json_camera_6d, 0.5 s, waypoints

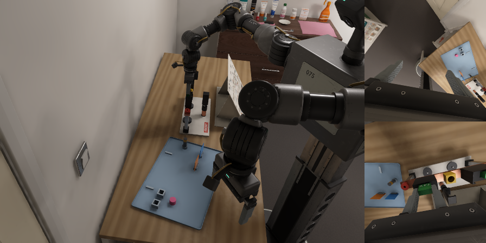R 34 -173 1603, -5 75 66, 10 -65 75, 33. L 115 191 723, -5 75 66, -46 -60 65, 110. Base. Camera 1952, 5 -75 -66
{"right": {"position": [0.034, -0.173, 1.603], "rotation": [-0.994, -0.104, 0.043, 0.100, -0.652, 0.752], "gripper": 0.033}, "left": {"position": [0.115, 0.191, 0.723], "rotation": [-0.888, 0.271, -0.372, -0.458, -0.601, 0.655], "gripper": 0.110}, "base": [0.000, 0.000, 0.000]}

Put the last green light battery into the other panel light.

{"right": {"position": [0.034, -0.162, 1.612], "rotation": [-0.994, -0.104, 0.042, 0.100, -0.652, 0.752], "gripper": 0.022}, "left": {"position": [0.115, 0.191, 0.723], "rotation": [-0.888, 0.270, -0.372, -0.458, -0.602, 0.655], "gripper": 0.110}, "base": [0.000, 0.000, 0.000]}
